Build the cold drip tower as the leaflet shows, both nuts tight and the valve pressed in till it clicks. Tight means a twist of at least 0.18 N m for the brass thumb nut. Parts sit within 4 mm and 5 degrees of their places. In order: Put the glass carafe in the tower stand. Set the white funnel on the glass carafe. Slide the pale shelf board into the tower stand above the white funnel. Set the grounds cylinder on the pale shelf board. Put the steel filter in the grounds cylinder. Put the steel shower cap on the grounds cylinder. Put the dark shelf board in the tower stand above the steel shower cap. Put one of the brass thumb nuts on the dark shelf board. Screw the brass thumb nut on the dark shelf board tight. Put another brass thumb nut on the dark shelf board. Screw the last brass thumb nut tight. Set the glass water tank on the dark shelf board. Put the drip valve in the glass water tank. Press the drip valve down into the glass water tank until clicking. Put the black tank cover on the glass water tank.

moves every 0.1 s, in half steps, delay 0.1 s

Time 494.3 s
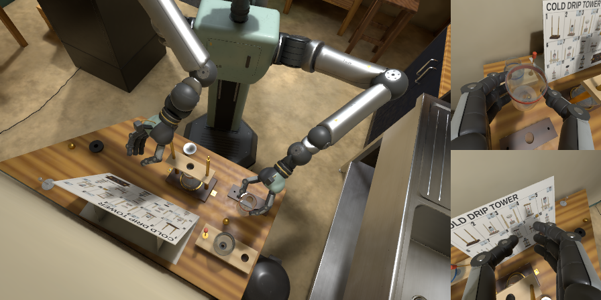C564 R454683328443569456437497578025t500478645i523521647m500521647r477521647e458600414 L538713305436554446435500576052t500535645i523468647m500465646r477467647e646649382

L453474600500482500500e462450489
L451476599500480500500e435432480
L447476598500480500500
L443478586500480500500
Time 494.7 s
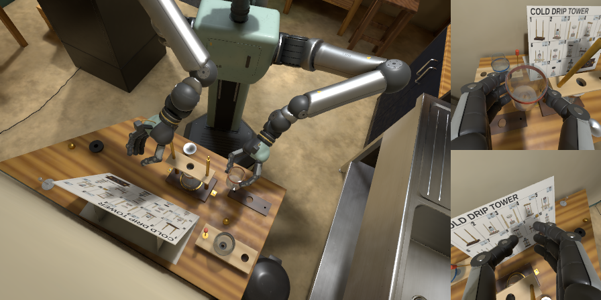C564 R454683328443569456437497578025t500478645i523521647m500521647r477521647e458600414 L528708327445554437424500565052t500535645i523468647m500465646r477467647e638638381

L438482574500480500500
L432486563501480498500e308412493
L423488552501478498500e300440503
L417490537500478500500
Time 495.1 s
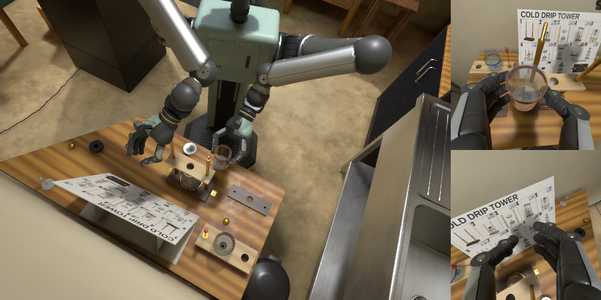C564 R454683328443569456437497578025t500478645i523521647m500521647r477521647e458600414 L516704343455554429416500554052t500535645i523468647m500465646r477467647e604617377

L417494520500478500500
L426498506502482501500e378492530
L441500499502486501500e414492534
L458500494500490500500e438492532
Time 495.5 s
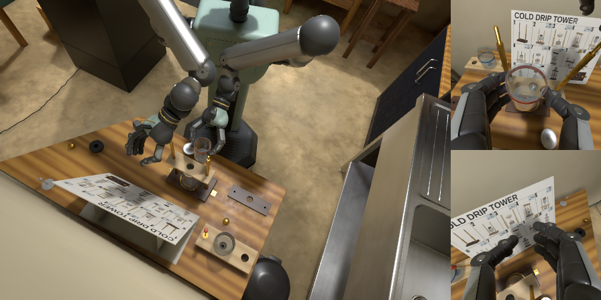C564 R453683328443569456437497578025t500478645i523521647m500521647r477521647e458600414 L499703347467555423408500540052t500535645i523468647m500465646r477467647e570611383

L475500493e464498517
L489498496499498502500e486502504
L496498499e496504499
L499498502500500500500e499504497
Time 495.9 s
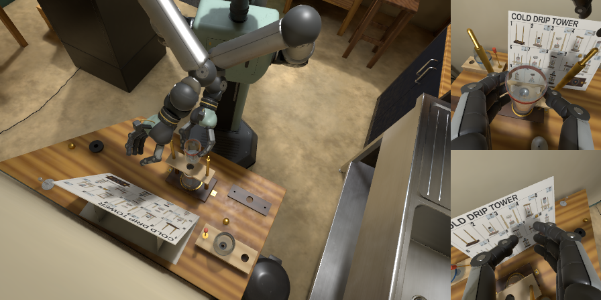C564 R453683328443569456437497578025t500478645i523521647m500521647r477521647e458600414 L492704346471554421406500535052t500535645i523468647m500465646r477467647e561610388

hold
hold
hold
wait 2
L506500502
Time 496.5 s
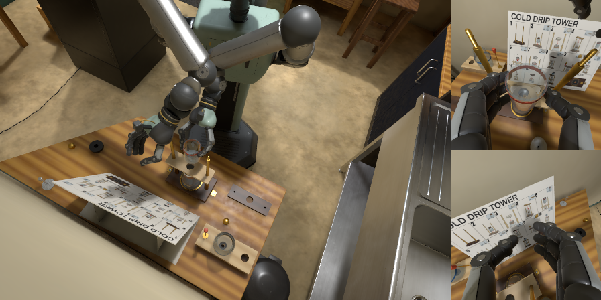C564 R454684328443569456437497578025t500478645i523521647m500521647r477521647e458600414 L492704346471554421406500535052t500535645i523468647m500465646r477467647e560610388

hold
hold
hold
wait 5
L498498493
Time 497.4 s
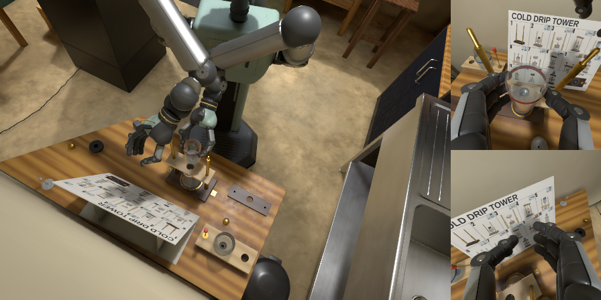C564 R454684328443569456437497578025t500478645i523521647m500521647r477521647e458600414 L493704346471555422406500535052t500535645i523468647m500465646r477467647e561610387

L495498484501500498500
L493502477
L494506475503500499500
L496510482
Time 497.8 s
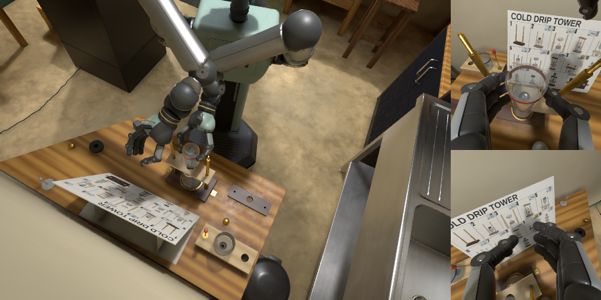C564 R454684328443569456437497578025t500478645i523521647m500521647r477521647e458600414 L491705341471555422406501535052t500535645i523468647m500465646r477467647e561611386

L499514496501500498500
L500518500
L501518503
L501520503
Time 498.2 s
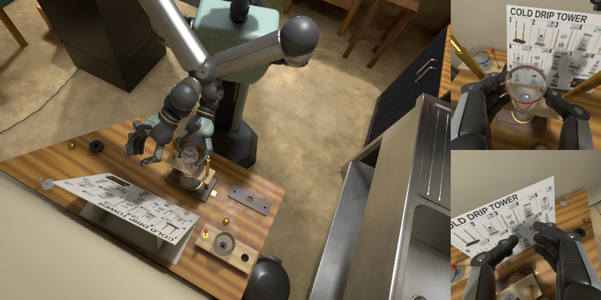C564 R454683328443569456437497578025t500478645i523521647m500521647r477521647e458600414 L491708339472556422406501535052t500535645i523468647m500465646r477467647e560614383

L501520503
L501514503
L501506503
L503504503
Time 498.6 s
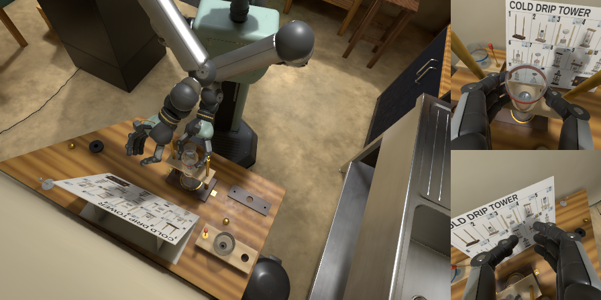C564 R454684328443569456437497578025t500478645i523521647m500521647r477521647e458600414 L490712339472556422406501535052t500534645i523468647m500465646r477467647e558616382

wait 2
Lt500488498i500506499m500508499r500506499
Lt500496500i500502500m500503500r500502500
Lt500501500i500499500m500499500r500499500
hold
L502500501t500501500i500499500m500499500r500499500
